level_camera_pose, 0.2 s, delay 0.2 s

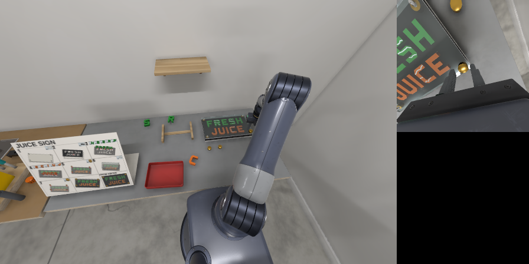R 353 676 552, 1 100 0, 98 -1 -19, 36. Base. Head -8 52. Camera 749, 0 79 61, 100 0 0
R588669388501600500598499481036 B500500500 E500500

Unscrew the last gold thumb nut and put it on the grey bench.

R588673388501600500598499481036
